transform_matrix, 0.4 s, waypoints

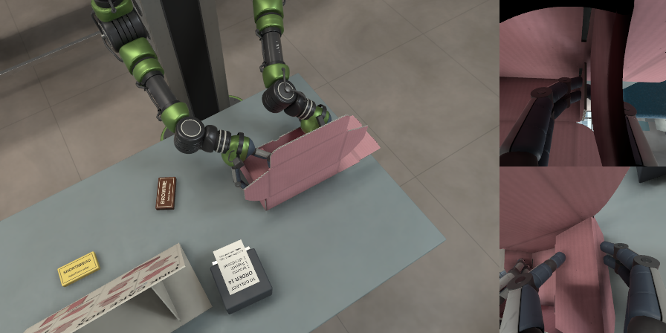R 550 -107 74, 67 23 -71, -8 -92 -37, 53, tips 0 -35 145, 12 33 146, -12 38 146. L 578 110 36, 72 -2 -69, 8 100 5, 0, tips 0 7 144, 12 -7 146, -12 -7 146. Base. Camera 944 -358 1004, -42 23 -87, 55 83 -4
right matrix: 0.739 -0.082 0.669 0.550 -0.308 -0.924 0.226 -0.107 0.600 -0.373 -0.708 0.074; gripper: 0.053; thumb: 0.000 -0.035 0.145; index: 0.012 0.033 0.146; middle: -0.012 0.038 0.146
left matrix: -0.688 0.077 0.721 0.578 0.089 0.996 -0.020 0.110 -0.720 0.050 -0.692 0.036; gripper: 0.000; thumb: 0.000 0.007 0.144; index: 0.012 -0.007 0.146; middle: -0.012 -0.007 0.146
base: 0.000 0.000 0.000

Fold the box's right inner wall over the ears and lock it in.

right matrix: 0.723 -0.084 0.686 0.551 -0.141 -0.990 0.027 -0.100 0.676 -0.116 -0.728 0.060; gripper: 0.048; thumb: 0.000 -0.034 0.146; index: 0.012 0.031 0.146; middle: -0.012 0.032 0.146
left matrix: -0.675 0.067 0.735 0.579 0.086 0.996 -0.011 0.110 -0.733 0.056 -0.678 0.030; thumb: 0.000 -0.017 0.130; index: 0.012 0.012 0.136; middle: -0.012 0.012 0.136
base: 0.000 0.000 0.001
